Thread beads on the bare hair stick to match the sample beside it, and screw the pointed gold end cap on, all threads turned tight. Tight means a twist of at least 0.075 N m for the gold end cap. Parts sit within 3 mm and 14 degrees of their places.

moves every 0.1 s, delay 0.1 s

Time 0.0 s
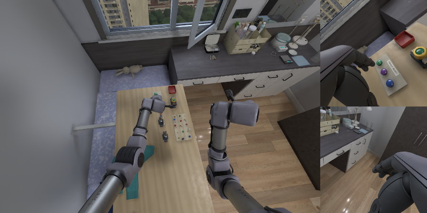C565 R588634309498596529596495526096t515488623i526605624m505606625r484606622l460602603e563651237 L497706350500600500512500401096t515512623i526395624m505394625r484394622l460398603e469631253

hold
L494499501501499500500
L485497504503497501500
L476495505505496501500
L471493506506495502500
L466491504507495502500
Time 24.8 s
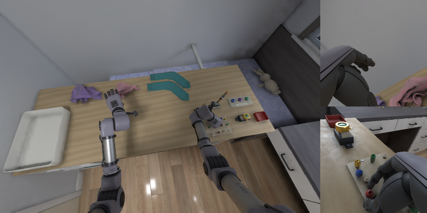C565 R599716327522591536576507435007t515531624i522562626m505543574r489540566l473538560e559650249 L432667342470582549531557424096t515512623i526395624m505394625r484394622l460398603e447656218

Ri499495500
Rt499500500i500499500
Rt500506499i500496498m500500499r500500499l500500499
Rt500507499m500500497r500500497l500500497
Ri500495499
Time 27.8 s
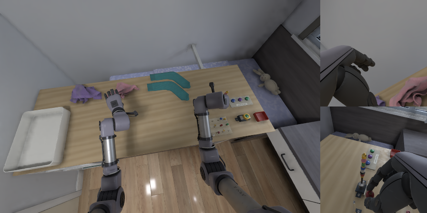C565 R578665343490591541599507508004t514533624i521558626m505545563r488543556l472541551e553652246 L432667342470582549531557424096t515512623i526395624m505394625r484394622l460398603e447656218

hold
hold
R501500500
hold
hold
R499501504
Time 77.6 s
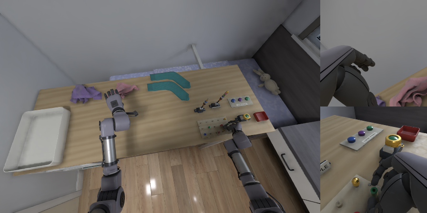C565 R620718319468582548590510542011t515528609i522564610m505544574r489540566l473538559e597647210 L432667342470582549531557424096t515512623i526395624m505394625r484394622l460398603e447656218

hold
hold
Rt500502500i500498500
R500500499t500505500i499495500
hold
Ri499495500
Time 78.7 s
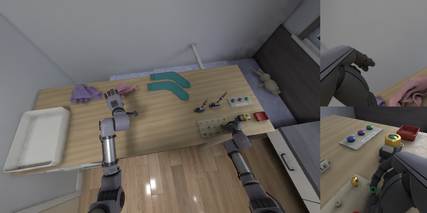C565 R620718318469582548590510542003t516532608i522557609m505544574r489540566l473538559e597647210 L432667342470582549531557424096t515512623i526395624m505394625r484394622l460398603e447656218

R500495500t501506497m500500497
R499490500t501507498i500494498m500500497r500500497l500500498
R499481500m500500497r500500497l500500498
R497475502500501500500m500500497l500500498
R491467506500503500500m500500497r500500497l500500498
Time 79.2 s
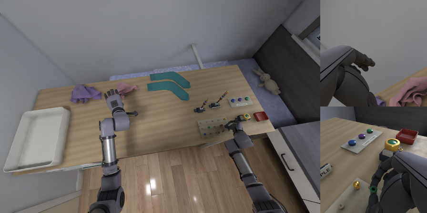C565 R620711318469582548590510542001t515534608i522556610m505544568r489540561l473538555e600645208 L432667342470582549531557424096t515512623i526395624m505394625r484394622l460398603e447656218

R482462511500505500500m500500497l500501498
R474459516500507500500m500500497r500501497l500501498
R469461519500509500500
R467461521500510500500m500501497r500501498l500501498
R466460522500510500500
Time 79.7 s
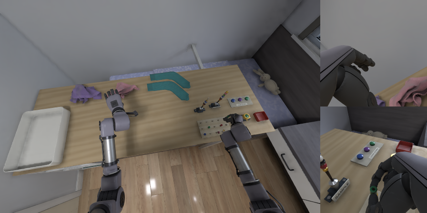C565 R607691326476582552595510529001t515534608i522556610m505544564r488541557l473539552e594649212 L432667342470582549531557424096t515512623i526395624m505394625r484394622l460398603e447656218

R466461522500510500500
R466461521500510500500r500501499l500501499
R465465521500509501500
R463469523500508500500
R463479523500506500500
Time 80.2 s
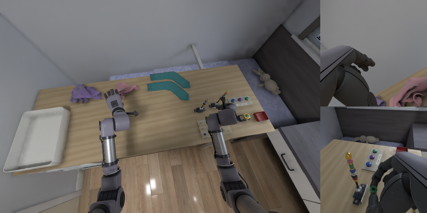C565 R590672338485582555599510512002t515534608i522556610m505545563r488542556l472540550e569655230 L432667342470582549531557424096t515512623i526395624m505394625r484394622l460398603e448656218

R465489522500504500500
R472498518
R481502513
R491502506
R497501502
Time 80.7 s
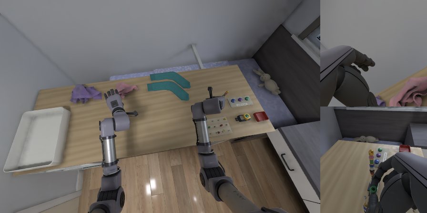C565 R577669346487582556599510509002t515534608i522556610m505545563r488542556l472540550e554654239 L432667342470582549531557424096t515512623i526395624m505394625r484394622l460398603e448656218

hold
hold
R499501503496500501500
R498501507492500502500
R497499509492500502500
R497500506494500502500
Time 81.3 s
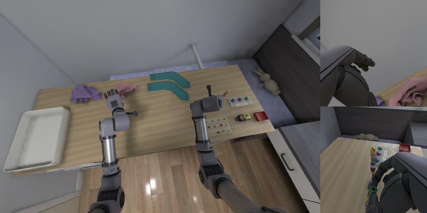C565 R576670348485585550599512508002t515534608i522556610m505545563r488542556l472540550e553652245 L432667342470582549531557424096t515512623i526395624m505394625r484394622l460398603e447656218

R499504502
R500507501
R500508500
R500509500
R500515500
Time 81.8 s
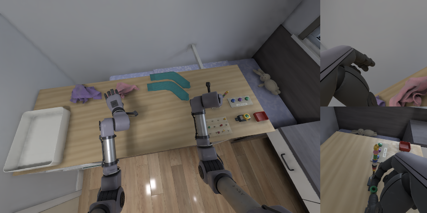C565 R576672349484587547599514508002t515534608i522556610m505545563r488542556l472540550e553652246 L432667342470582549531557424096t515512623i526395624m505394625r484394622l460398603e447656218

R500519500
R500520499
R500517499t501505498i500493496
R500511500
hold
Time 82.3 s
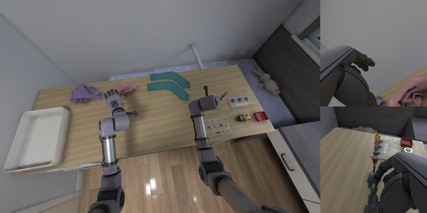C565 R576681349484587547599514508002t515534608i522556610m505545563r488542556l472540550e554652244 L432667342470582549531557424096t515512623i526395624m505394625r484394622l460398603e447656218

hold
hold
Rt501503499i500497498
Rt501500500i500499500
Rt500499500i500501500
hold
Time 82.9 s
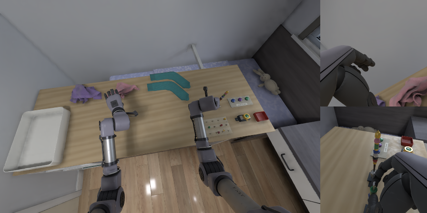C565 R576682349484587547599514508003t515533608i522557610m505545563r488542556l472540550e554652244 L432667342470582549531557424096t515512623i526395624m505394625r484394622l460398603e447656218

Rt500499500i500501500
Rt500499500i500501500
Rt500495500i501505499m500500501r500500501
Rt500495500i501507500m500499505r500498505l500499504
Rm500498507r500499505l501498506
